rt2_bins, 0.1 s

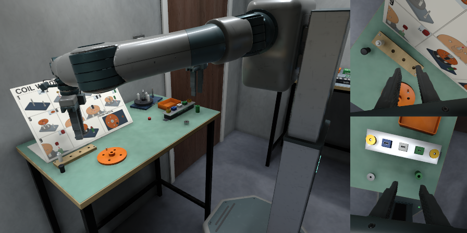R 394 -8 126, 0 0 -100, 1 -100 0, 48. L 575 541 86, -1 -1 -100, 72 -70 0, 32. Base. Camera -195 936 514, 55 -71 -43, -80 -60 -3

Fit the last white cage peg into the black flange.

0 128 128 128 128 128 128 159 129 145 127 128 128 128 191 128 128 128
